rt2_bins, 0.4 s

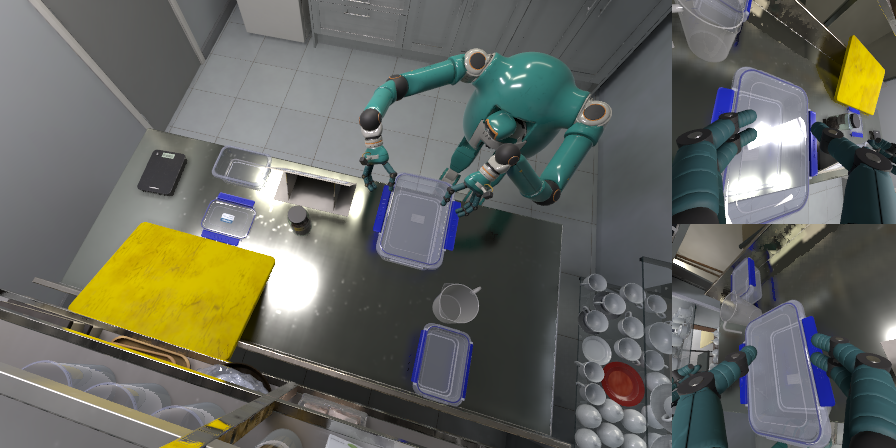R 667 -264 1160, 48 55 -68, 16 -82 -55, 59, tips 0 -39 146, 12 38 146, -12 37 146. L 599 -18 1159, 70 -23 -68, 26 -80 54, 60, tips 0 39 145, 12 -38 146, -12 -38 147. Base. Camera 1190 -55 2246, -27 -23 -93, -56 83 -4

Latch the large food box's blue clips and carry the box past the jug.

0 128 128 128 128 128 128 133 128 128 128 128 128 128 128 128 128 128 128 128 128 128 128 134 128 128 128 128 128 128 128 128 128 112 124 140
